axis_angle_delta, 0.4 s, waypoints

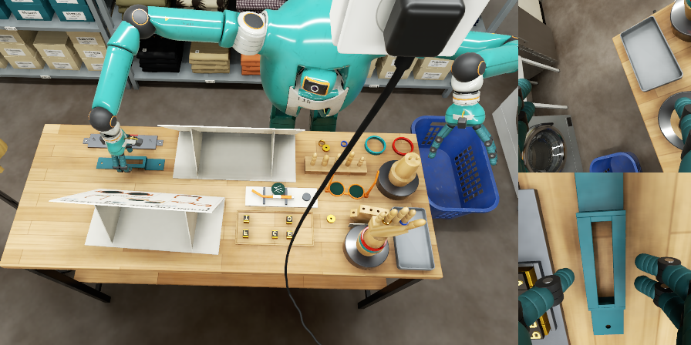R 342 -642 922, 0 1 -100, 100 -2 0, 55, tips 0 -37 145, 12 36 146, -12 36 147. L 453 346 1170, 63 17 -76, -34 -82 -46, 126, tips 0 75 145, 12 -74 147, -12 -74 147. Base. Camera 961 -209 2066, -45 1 -89, -1 100 1

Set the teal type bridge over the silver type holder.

right position: -0.1 0.1 -1.5; rotation: 0.28 0.41 0.87 0.1; gripper: 5.5; thumb: 0.0 0.0 0.0; index: 0.0 0.0 0.0; middle: 0.0 0.0 -0.1
left position: 0.0 0.0 0.0
base: 0.0 0.0 0.0
